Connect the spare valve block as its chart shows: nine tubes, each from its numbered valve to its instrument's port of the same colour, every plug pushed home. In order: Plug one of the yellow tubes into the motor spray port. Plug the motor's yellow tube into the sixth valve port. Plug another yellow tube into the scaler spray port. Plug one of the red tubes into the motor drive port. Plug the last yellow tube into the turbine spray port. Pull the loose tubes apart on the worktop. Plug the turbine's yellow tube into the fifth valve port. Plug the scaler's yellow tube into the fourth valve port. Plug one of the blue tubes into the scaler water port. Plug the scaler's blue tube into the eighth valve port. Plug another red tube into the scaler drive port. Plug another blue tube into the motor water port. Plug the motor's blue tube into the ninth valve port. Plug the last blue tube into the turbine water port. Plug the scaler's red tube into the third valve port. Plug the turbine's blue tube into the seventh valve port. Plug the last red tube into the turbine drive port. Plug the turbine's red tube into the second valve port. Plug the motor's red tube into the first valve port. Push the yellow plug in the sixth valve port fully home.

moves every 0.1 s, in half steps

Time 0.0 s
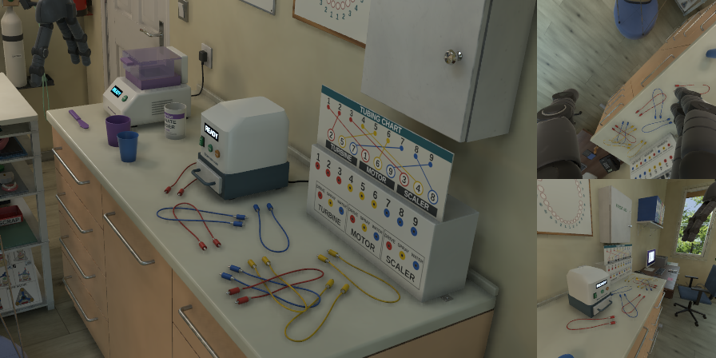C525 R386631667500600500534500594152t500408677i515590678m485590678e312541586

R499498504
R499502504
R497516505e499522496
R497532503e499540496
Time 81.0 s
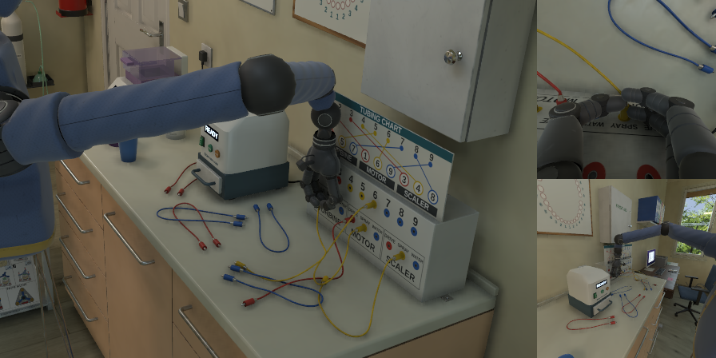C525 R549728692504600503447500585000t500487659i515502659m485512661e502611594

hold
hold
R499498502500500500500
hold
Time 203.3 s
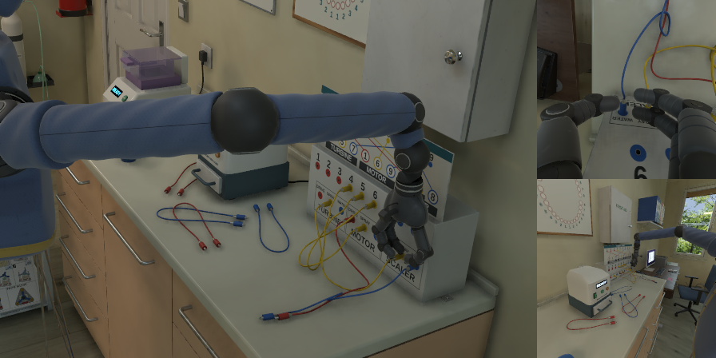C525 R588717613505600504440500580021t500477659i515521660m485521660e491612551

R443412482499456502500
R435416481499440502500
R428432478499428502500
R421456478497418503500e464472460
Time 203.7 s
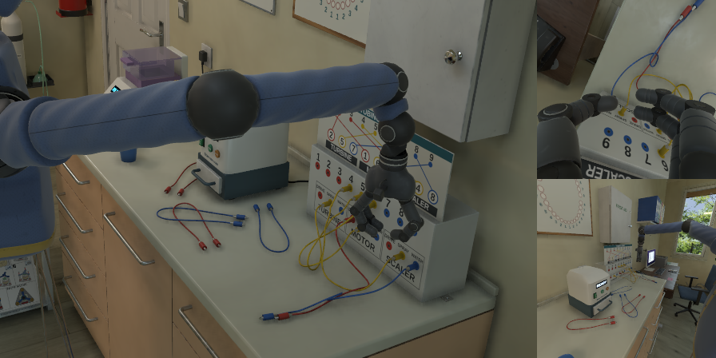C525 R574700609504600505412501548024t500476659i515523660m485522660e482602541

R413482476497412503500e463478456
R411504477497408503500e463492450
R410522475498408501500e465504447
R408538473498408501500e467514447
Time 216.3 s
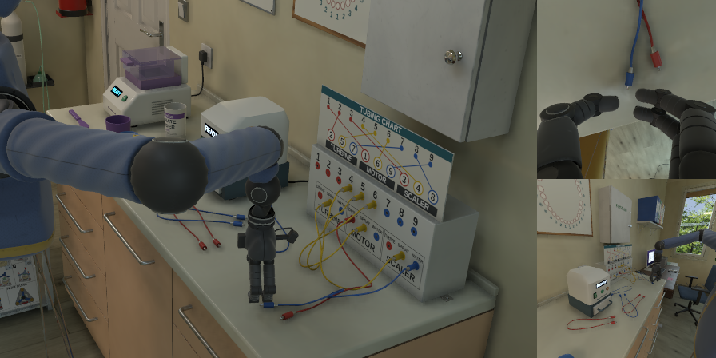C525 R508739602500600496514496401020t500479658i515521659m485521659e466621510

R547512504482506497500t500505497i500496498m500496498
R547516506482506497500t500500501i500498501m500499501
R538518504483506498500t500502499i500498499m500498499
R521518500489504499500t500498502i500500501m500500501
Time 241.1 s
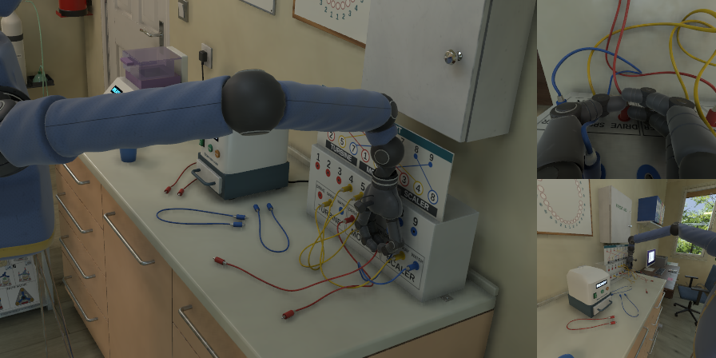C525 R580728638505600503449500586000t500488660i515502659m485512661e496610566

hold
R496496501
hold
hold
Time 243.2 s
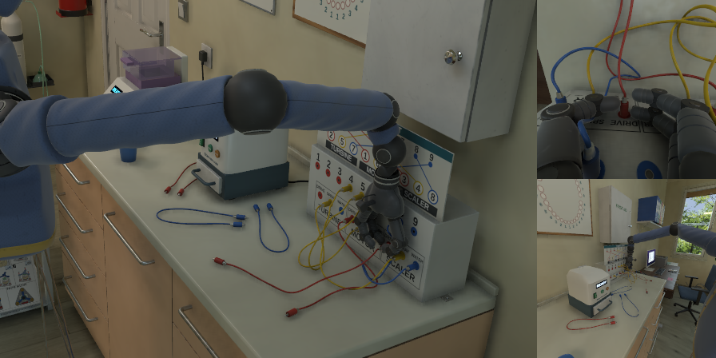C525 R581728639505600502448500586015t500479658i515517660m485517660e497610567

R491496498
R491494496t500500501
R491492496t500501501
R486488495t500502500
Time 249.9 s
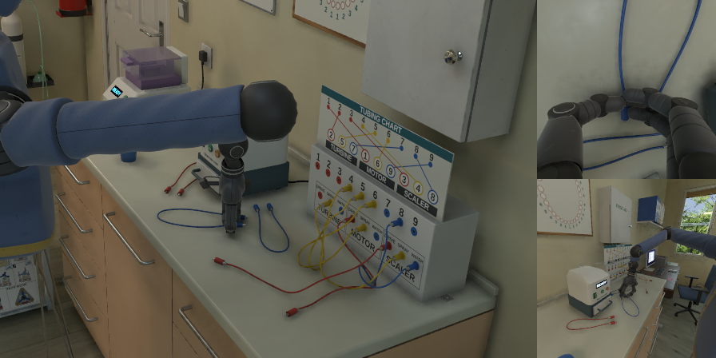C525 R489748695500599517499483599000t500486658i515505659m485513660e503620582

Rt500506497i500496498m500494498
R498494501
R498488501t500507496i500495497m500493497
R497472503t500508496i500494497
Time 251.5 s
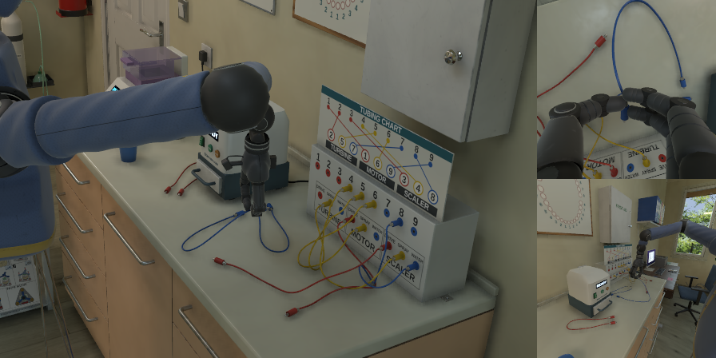C525 R504718663500599511479490597000t500487659i515503660m485512660e488603552

R539482417491484498500t500514491i500490494m500487493e472498443
R540482419493486496500e472498450
R542482418493486496500e472500450
R545482423493486496500e476502457
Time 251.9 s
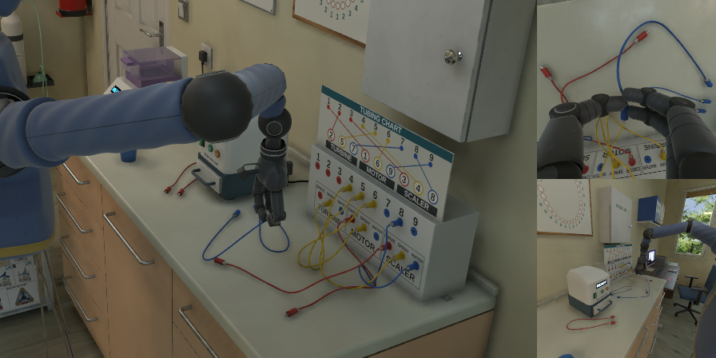C525 R514715644501600507468494594000t500488659i515503660m485512660e482603539

R550486432493486496500t500515490i500490493m500486493e481502470
R559492449493486496500e493500489
R569496464492484494500e504500507
R579506487492486494500e518500528
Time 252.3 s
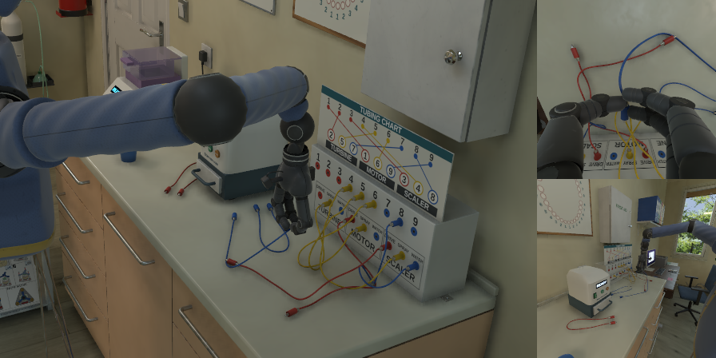C525 R528714633503600503457499590000t500488659i515503660m485512661e479603536

R584514504495486495500e527502545
R589520513495486495500e533504553
R585524514494488493500e533510553
R575524517496492493500e533514553
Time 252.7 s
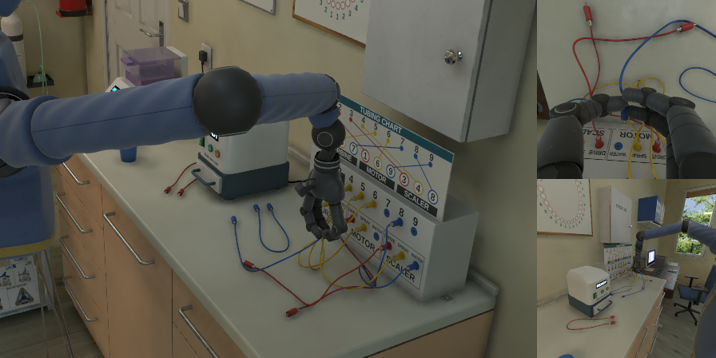C525 R548719635505600499449503586000t500488659i515503660m485512661e486603546

R564522520498494494500e527512546
R551518519499496496500
R541514522499498496500
R533512522
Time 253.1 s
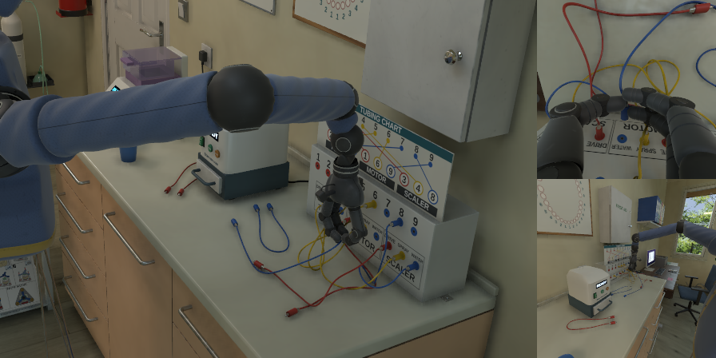C525 R559723639506600499446505584000t500488659i515503660m485512661e491605556

R531510521
R531510521
R529510521
R524508518
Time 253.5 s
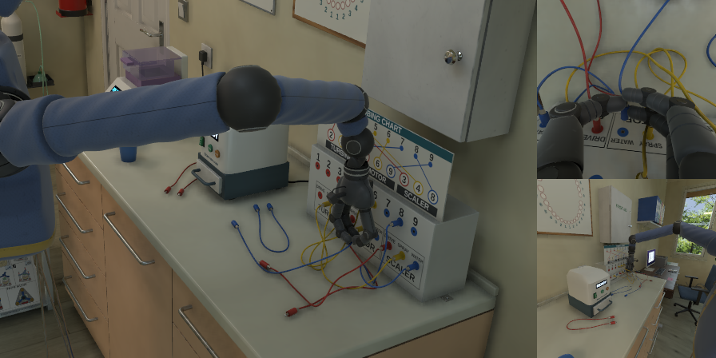C525 R566726643507600499447505584000t500488659i515502660m485512661e494607563

R519504516
R511502511
R508500506
R503500503
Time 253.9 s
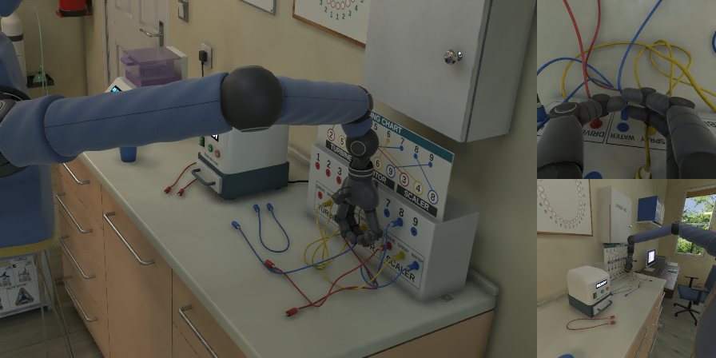C525 R569727645507600499446505584000t500488659i515502660m485512661e495608566

hold
hold
hold
hold
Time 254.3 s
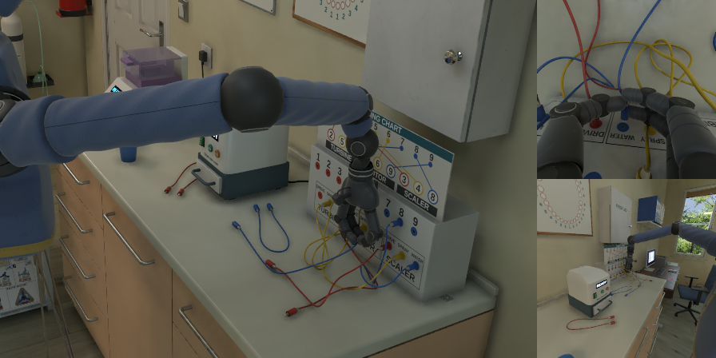C525 R569727645508600499446505584000t500488659i515502659m485512661e495608566

hold
hold
hold
R501498504498502501500
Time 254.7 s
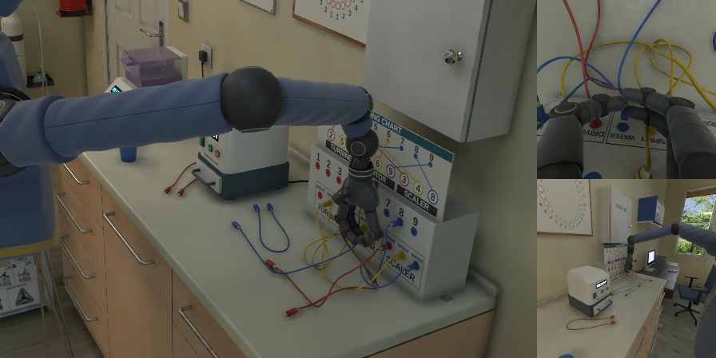C525 R569727645508600499446505584000t500488659i515502659m485512661e495608566

R505498505498504501500
R508500506496504501500
R508500508496504501500e510502530
R511498509e508498529
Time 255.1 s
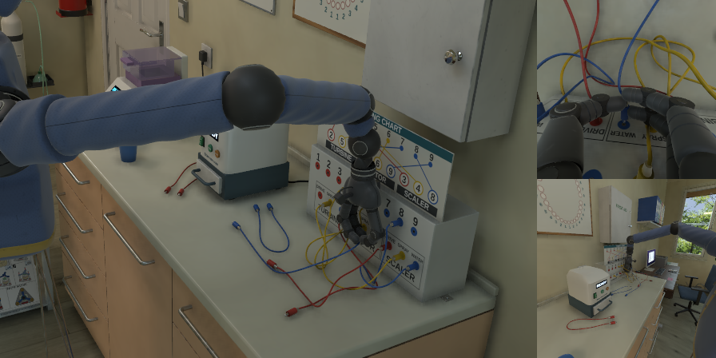C525 R571728646508600498447505585000t500488659i515502659m485512661e496608568

R510498508e509504526
R508498508
R507498509
hold
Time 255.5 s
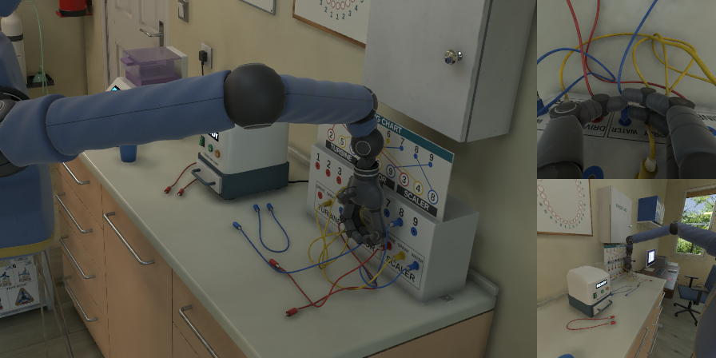C525 R572728647508600499447505585000t500488659i515502659m485512661e497608570

hold
hold
hold
R502496506498504501500
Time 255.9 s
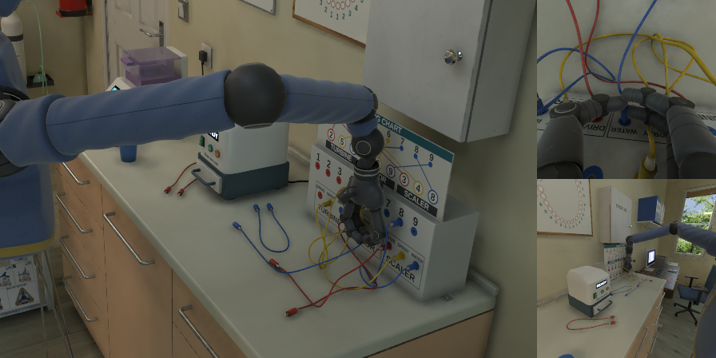C525 R572728647508600499447505585000t500488659i515502659m485512661e497608570

R504496505
R506496507498504501500
R508496508
R511496509
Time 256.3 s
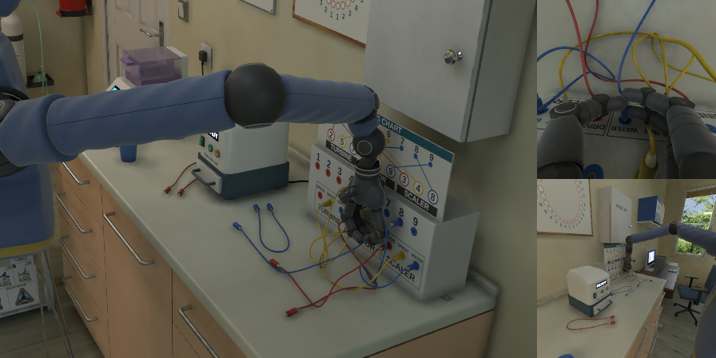C525 R573728648507600499448505585000t500488659i515502659m485513661e497609571

R513496509496504501500
R513496509
R513498511
hold
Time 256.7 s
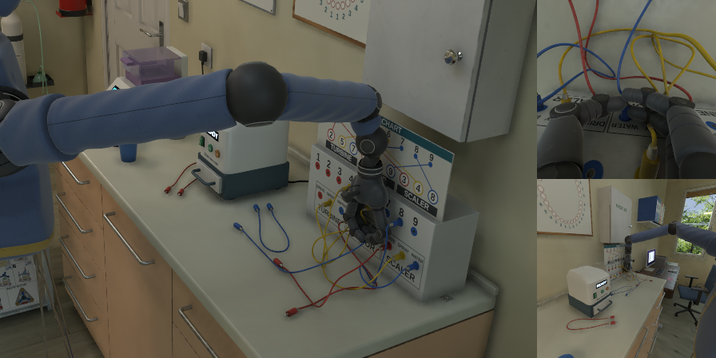C525 R574728648506600498448505585000t500488659i515502659m485513662e498609573

hold
hold
hold
hold
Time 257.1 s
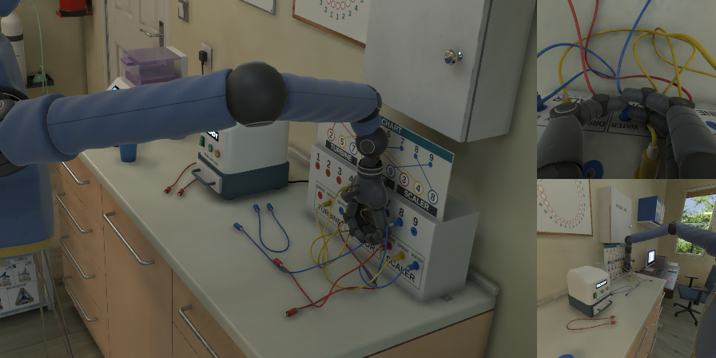C525 R574728648506600498448505585000t500488659i515502659m485513662e498609573

hold
hold
hold
R498498501499500498500
hold
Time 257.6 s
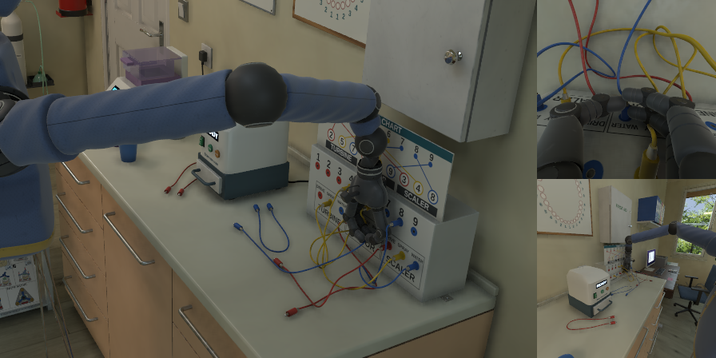C525 R574728648507600499447505585000t500488659i515503660m485513662e498609572

hold
R499496504
hold
R496496501499500498500
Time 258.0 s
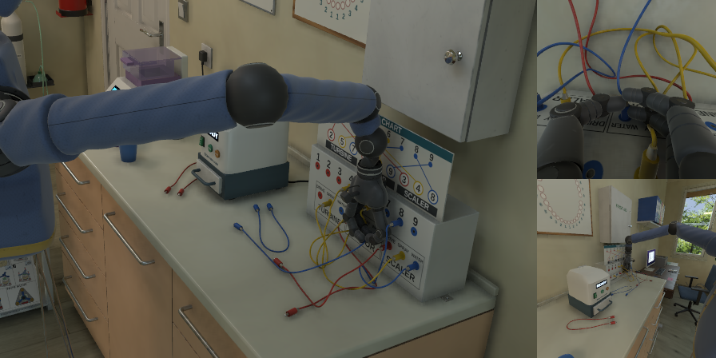C525 R574728648507600499447505585000t500488659i515503660m485513661e498609572

hold
hold
hold
R498496501498502501500t500515490i500489493m500485492
R501496504499504502500t500511492i500494495m500489493
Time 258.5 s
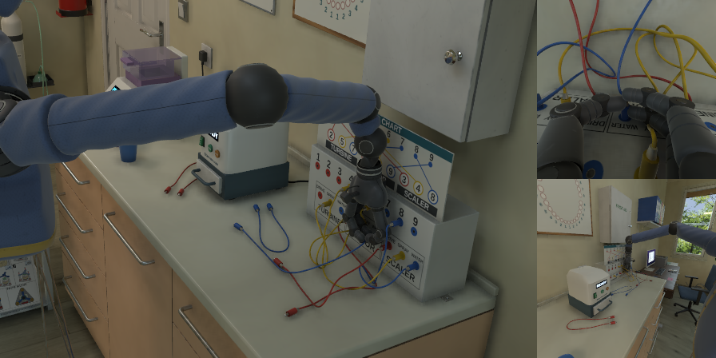C525 R574728648507600499447505585000t500488659i515503660m485513662e497609571

R506498507497506503500t500502497i500505499m500497497
Rt500495499i500513500m500503498
R506498507498504499500t500493500i500514500m500504499
Rt500493500i500512501m500504499
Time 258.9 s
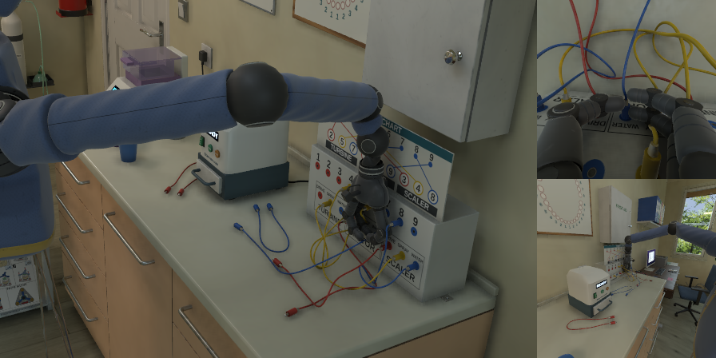C525 R574728648506600498449505586006t500485658i515513659m485514660e498609573

Rt500494501i500505501
Rt500498500i500501500
Rt500501500i500499500m500504501
R497500503m500504502
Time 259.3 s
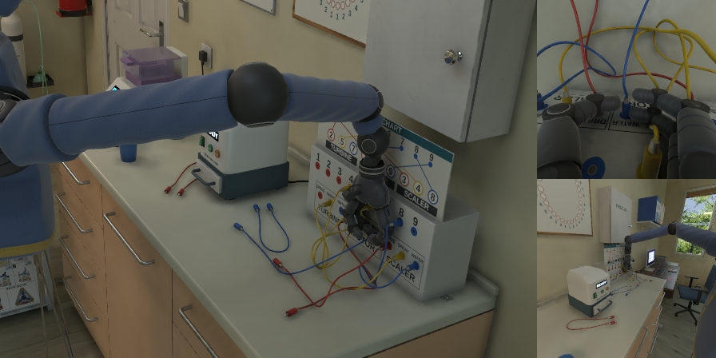C525 R575727648507600498449505586013t500481658i515517660m485515658e498609573

R496500501i500499500m500504502
R494498502m500505503
R492498502
R489496499
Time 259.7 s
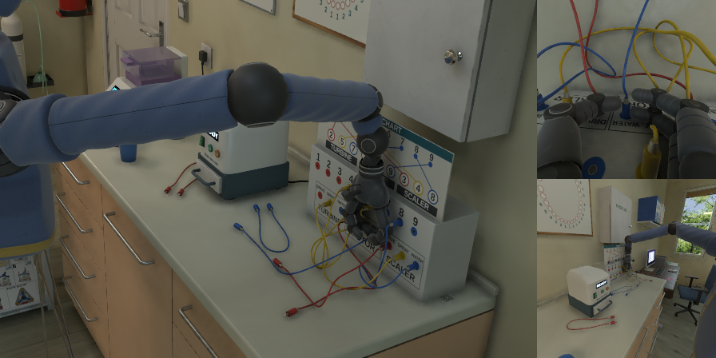C525 R575727648507600498449505586012t500482658i515516660m485516660e498609573

R487494497
R479492493m500503502
R472488487
R462484481m500501501
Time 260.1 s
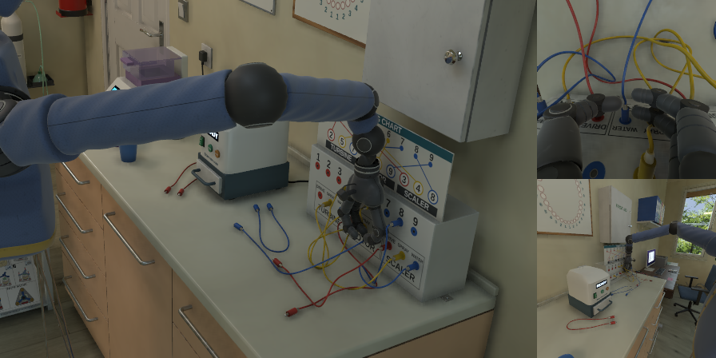C525 R571726646506600497450505586014t500482658i515516660m485519662e496608569

R454482475t500497500i500504500m500504500
R443478472t500494500i500508500m500506499e479486454
R436472470500496500500i500508500m500506499
R430460478502492499500i500504500m500505499
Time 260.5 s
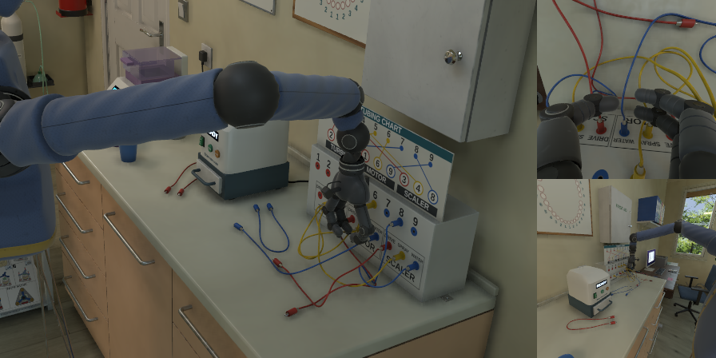C525 R560722640506600497450506586024t500477659i515523660m485524661e492604559

R424456488500486500500i500501500m500503499
R417454506501476502500i500499500m500499499
R410452527501468504500m500497499e478472481
R404458543499460504500i500499500m500497500
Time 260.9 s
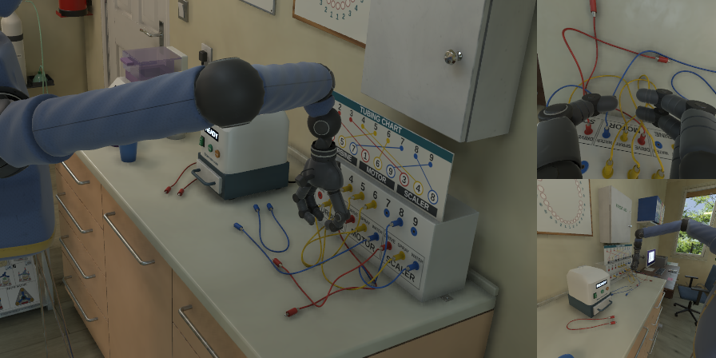C525 R542712641507600499436505577026t500476658i515523660m485525660e485599550

R402466560499452504500
R404482574499444504500e506482529
R409496583499442504500m500499500e513482546
R417510589500440506500e519484561
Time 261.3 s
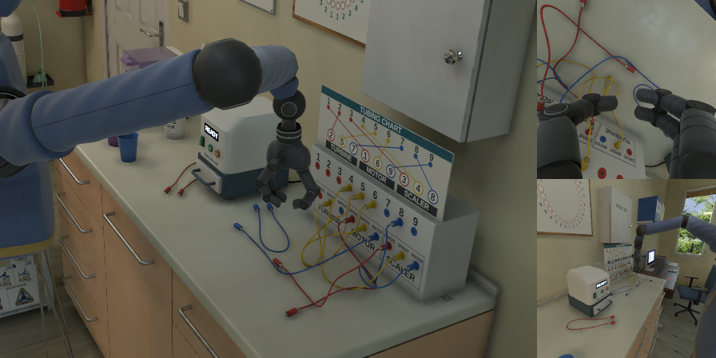C525 R522709655505600500411505546025t500476658i515523660m485523660e485593556

R422518594500440506500
R426526599499440504500
R429532598499440504500e530504587
R432536600499440504500e528504594
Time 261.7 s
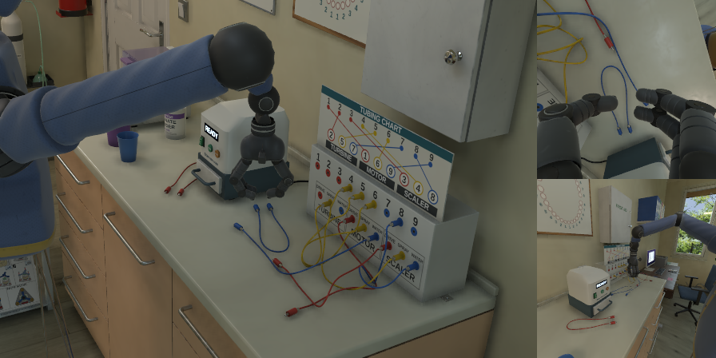C525 R506715676502600500400502502025t500476659i515523660m485523660e491591575

R436536599501442504500e525508597
R443538588501450502500e522514589
R454540573501458502500e519520578
R464542551501468502500e516524560
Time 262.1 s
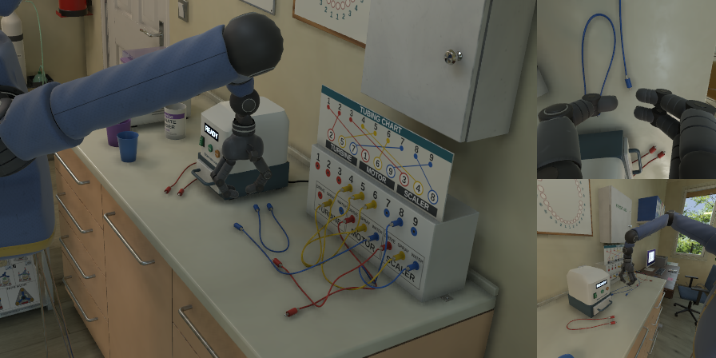C525 R494724695500600499407500464025t500476659i515523660m485523660e495592596

R477542531501480502500
R488542516
R493542506502498499500
R496536501
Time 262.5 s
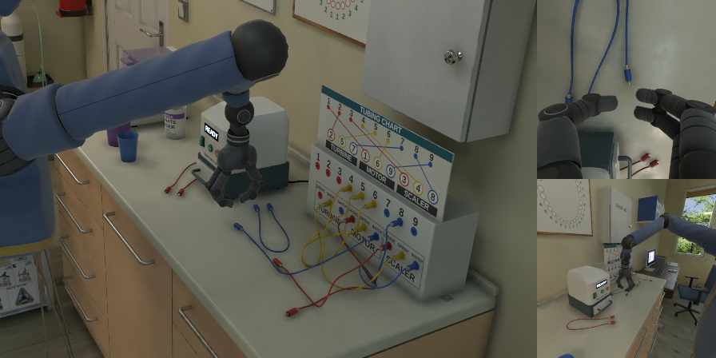C525 R491734699500600499411499455025t500476659i515523660m485523660e498598603

R499528502
R497520503
R496512501
R498504501
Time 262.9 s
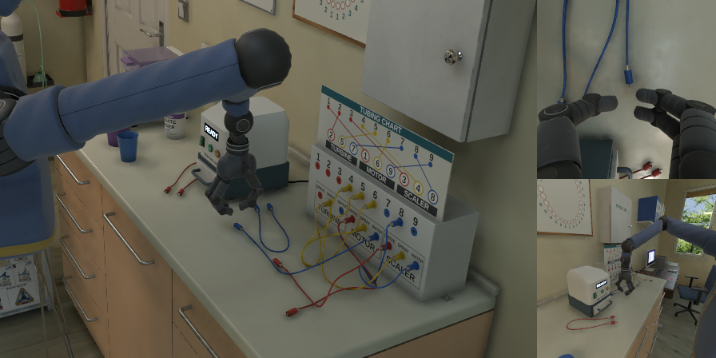C525 R491739699500600499411500455025t500476659i515523660m485523660e500602604

hold
hold
hold
hold
R500500494500496500500
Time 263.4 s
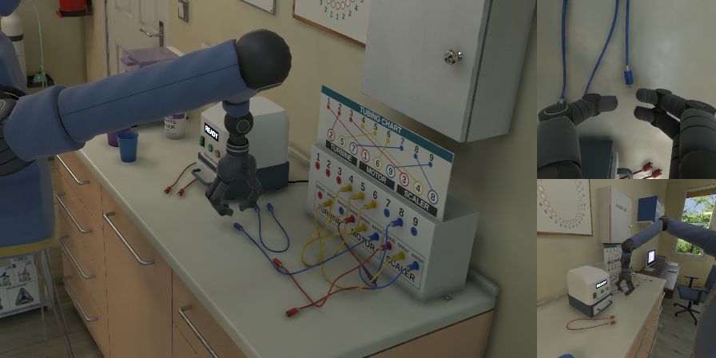C525 R491739699500600500411500455025t500476659i515523660m485523660e500602604

R506504484500488500500t500504499i500497499m500497499e498498486
R513508472500480500500t500503500i500497500m500497500
R519512462500474500500t500503499i500497499m500497499
R519516462502474499500t500507496i500493497m500493497
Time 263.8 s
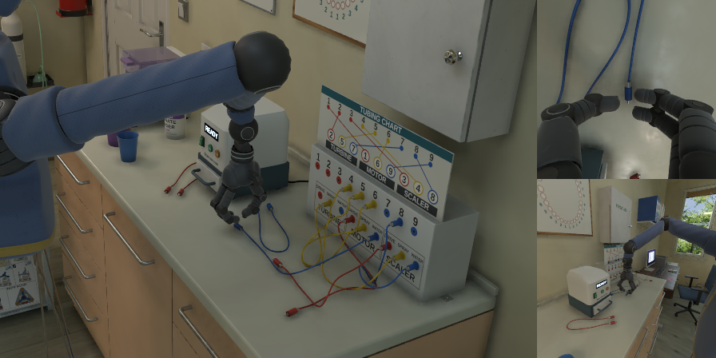C525 R495742692500600500419500441018t500479658i515520659m485520659e499602599

R516518467502478499500t500501500i500499500m500499500
R507520481500486500500t500503499i500497499m500497499
R502520493499494498500t500497503i500502502m500503502
R498518501499498498500
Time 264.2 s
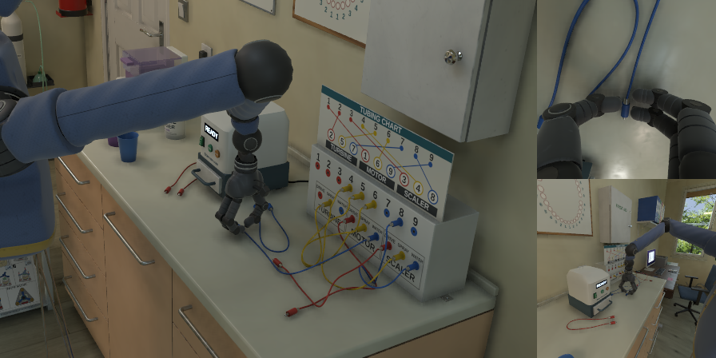C525 R497747688500600500425500434014t500481658i515518659m485518659e500605595

R496514501
R496508501
hold
R499498502
Rt500505500i500496500m500496500
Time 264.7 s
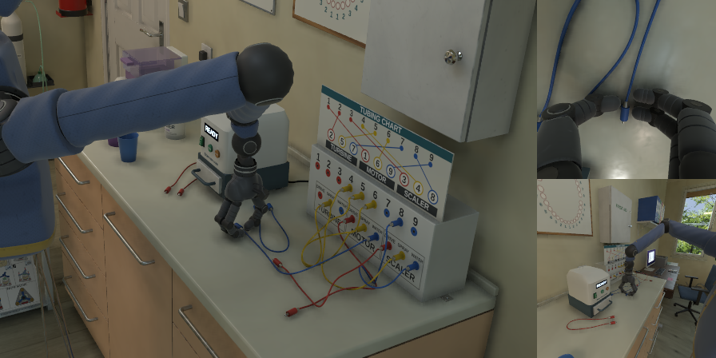C525 R497749688500600500425500434017t500480659i515519660m485519660e501606595

Rt500506500i500495500m500495500
hold
Rt500504500i500495500m500495500
Rt500499500i500495500m500500501
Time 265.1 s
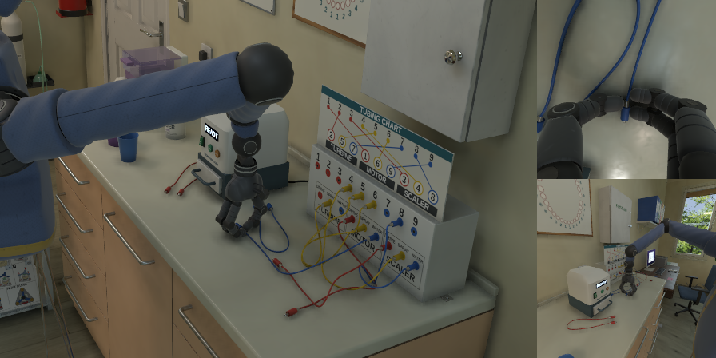C525 R497749688500600500425500434007t500485659i515514660m485515660e501606595

Rt500498500i500495500m500501500
Ri500495500
Ri500495500
Ri500495500
